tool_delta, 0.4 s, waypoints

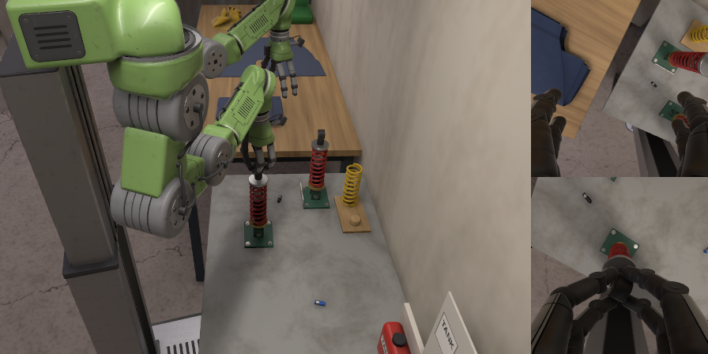R -15 763 997, 0 100 0, 58 0 -81, 4, tips 18 -9 146, 18 12 148, -18 10 146, -18 -9 146. L 46 679 1330, 0 100 0, 47 0 -88, 126, tips 18 74 147, 18 -74 147, -18 -74 147, -18 74 147. Base. Camera 1038, 1 63 78, 100 -1 0

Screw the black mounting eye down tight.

R500500501500500452510t500493500i500507499m500507500r500493500 L500500500500500500500 B500500500
